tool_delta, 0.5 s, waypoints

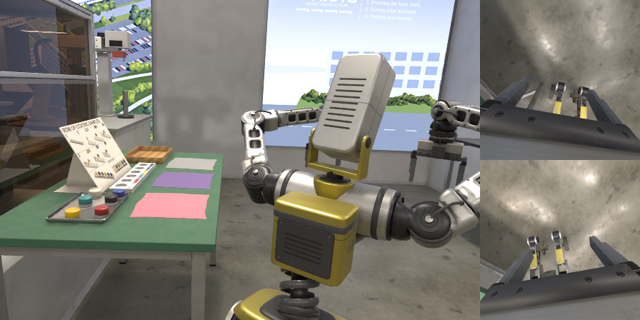R 591 256 962, 0 100 0, 82 0 -58, 110. L 333 299 1271, 0 100 0, 82 0 -58, 110. Base. Camera 460, 1 22 98, 100 -5 0

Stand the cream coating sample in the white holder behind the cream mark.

R500500500500500500500 L499499500 B639522681
